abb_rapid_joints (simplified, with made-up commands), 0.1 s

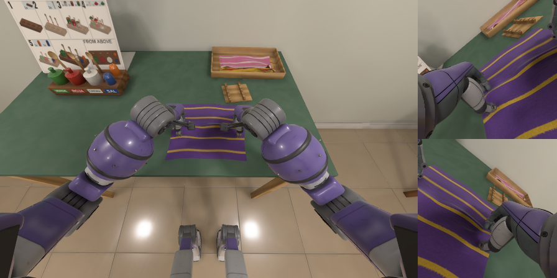R joints 45 26 -36 126 6 -94 45, 459 -107 15, 3 0 -100, 100 -3 3, 34, tips 15 18 124, 21 65 124, 4 69 124, -13 70 122. L joints 47 28 -37 125 10 -92 43, 467 106 15, 3 0 -100, -100 3 -3, 35, tips 15 -16 124, 20 -64 123, 4 -68 124, -13 -69 122. Torso joints 408. Base. Head 0 60. Camera 158 0 451, 50 0 -87, 0 -100 0
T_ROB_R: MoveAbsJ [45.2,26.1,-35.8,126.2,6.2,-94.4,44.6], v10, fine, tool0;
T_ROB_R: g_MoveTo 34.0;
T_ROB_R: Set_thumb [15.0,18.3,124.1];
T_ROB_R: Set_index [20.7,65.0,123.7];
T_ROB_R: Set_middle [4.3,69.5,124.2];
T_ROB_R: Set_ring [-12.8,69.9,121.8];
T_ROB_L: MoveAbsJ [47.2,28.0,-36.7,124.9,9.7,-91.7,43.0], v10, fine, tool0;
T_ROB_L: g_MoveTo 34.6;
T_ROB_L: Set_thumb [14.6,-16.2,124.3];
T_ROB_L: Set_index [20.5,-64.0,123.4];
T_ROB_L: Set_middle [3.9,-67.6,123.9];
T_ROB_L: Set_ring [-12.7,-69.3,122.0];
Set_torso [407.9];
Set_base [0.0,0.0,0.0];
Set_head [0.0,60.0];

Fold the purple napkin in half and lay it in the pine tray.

T_ROB_R: MoveAbsJ [45.1,26.1,-35.8,126.4,6.0,-94.4,44.6], v50, fine, tool0;
T_ROB_R: g_MoveTo 0.0;
T_ROB_R: Set_thumb [17.0,45.3,117.1];
T_ROB_R: Set_index [20.7,53.0,120.7];
T_ROB_R: Set_middle [4.3,59.5,122.2];
T_ROB_R: Set_ring [-12.7,62.9,121.8];
T_ROB_L: MoveAbsJ [47.1,28.0,-36.7,125.1,9.6,-91.7,43.0], v50, fine, tool0;
T_ROB_L: g_MoveTo 0.0;
T_ROB_L: Set_thumb [17.7,-44.2,117.3];
T_ROB_L: Set_index [20.5,-52.0,120.4];
T_ROB_L: Set_middle [3.9,-57.6,121.9];
T_ROB_L: Set_ring [-12.7,-62.3,122.0];
Set_base [0.2,-0.1,0.0];
